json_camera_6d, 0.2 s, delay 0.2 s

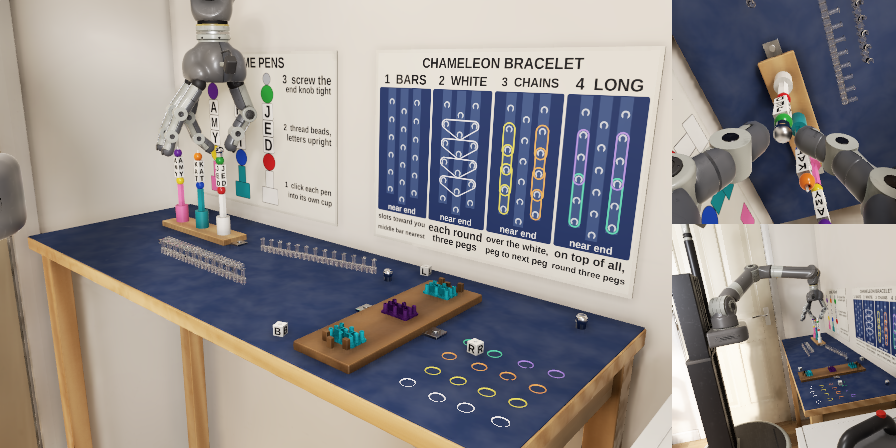R -217 -154 1125, 0 96 27, -91 11 -40, 18, tips 0 -23 176, 30 97 175, 0 18 178, -30 97 175. Base. Camera 336, 0 -97 -26
{"arm": {"position": [-0.217, -0.154, 1.125], "rotation": [0.413, 0.242, -0.878, -0.911, 0.109, -0.398], "gripper": 0.018, "thumb": [0.000, -0.023, 0.176], "index": [0.030, 0.097, 0.175], "middle": [0.000, 0.018, 0.178], "ring": [-0.030, 0.097, 0.175]}, "base": [0.000, 0.000, 0.000]}

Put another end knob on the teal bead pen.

{"arm": {"position": [-0.217, -0.167, 1.122], "rotation": [0.415, 0.241, -0.877, -0.910, 0.109, -0.401], "gripper": 0.022, "thumb": [0.000, -0.024, 0.176], "index": [0.030, 0.124, 0.158], "middle": [0.000, 0.021, 0.178], "ring": [-0.030, 0.124, 0.158]}, "base": [0.000, 0.000, 0.000]}
